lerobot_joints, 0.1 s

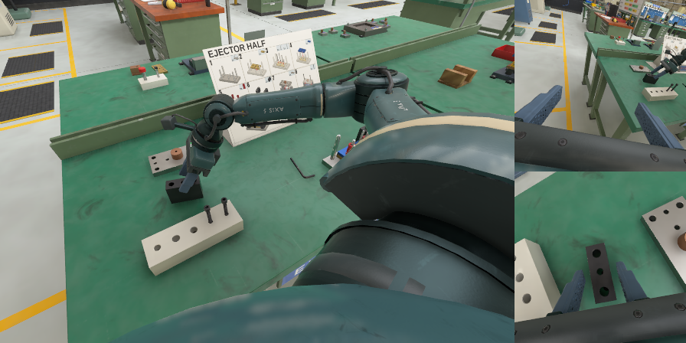R joints 71 62 -84 104 -90 51 -21, 496 -215 66, 28 46 -84, 85 -53 -1, 48. L joints -30 31 76 133 -66 83 -35, 278 390 265, 79 -53 -32, -56 -83 0, 110. Torso joints 385. Base. Head -46 45. Camera 86 -58 495, 49 -50 -71, -72 -70 0
{"right_j1.pos": 71.2, "right_j2.pos": 62.2, "right_j3.pos": -84.2, "right_j4.pos": 103.7, "right_j5.pos": -89.7, "right_j6.pos": 50.8, "right_j7.pos": -20.7, "right_grip.pos": 44, "left_j1.pos": -30.2, "left_j2.pos": 31.0, "left_j3.pos": 76.2, "left_j4.pos": 133.1, "left_j5.pos": -66.3, "left_j6.pos": 82.8, "left_j7.pos": -34.7, "left_grip.pos": 100, "t1.pos": 385.2, "forward.pos": 0.0, "left.pos": 0.0, "turn_left.pos": 0.0, "pan.pos": -45.7, "tilt.pos": 45.1}

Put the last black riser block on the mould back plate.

{"right_j1.pos": 69.8, "right_j2.pos": 61.7, "right_j3.pos": -84.7, "right_j4.pos": 102.9, "right_j5.pos": -90.4, "right_j6.pos": 49.2, "right_j7.pos": -21.2, "right_grip.pos": 7, "left_j1.pos": -30.2, "left_j2.pos": 31.0, "left_j3.pos": 76.2, "left_j4.pos": 133.1, "left_j5.pos": -66.3, "left_j6.pos": 82.8, "left_j7.pos": -34.7, "left_grip.pos": 100, "t1.pos": 385.3, "forward.pos": -0.2, "left.pos": -0.1, "turn_left.pos": 0.0, "pan.pos": -45.7, "tilt.pos": 45.1}
